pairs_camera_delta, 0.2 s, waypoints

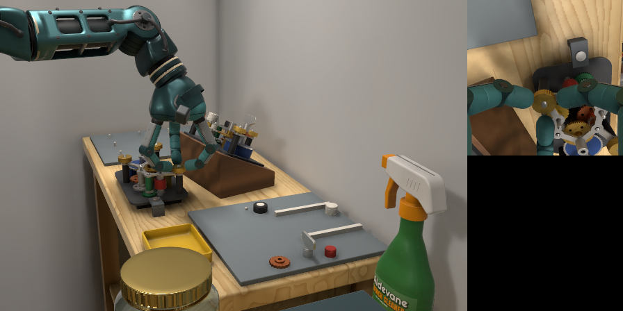R -97 23 905, -2 95 32, -95 -12 30, 26, tips 0 -21 137, 19 11 137, -18 11 137. Base. Camera 379, 1 -95 -32

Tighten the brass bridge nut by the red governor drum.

position x=+1 y=+0 z=-1 rotation rx=+0.5 ry=-24.0 rz=-8.6 grip=-1 thumb thumb_x=+0 thumb_y=+2 thumb_z=+0 index index_x=-1 index_y=+0 index_z=+0 middle middle_x=+1 middle_y=+0 middle_z=+0 | base forward=+0 left=+0 turn_left=+0.0
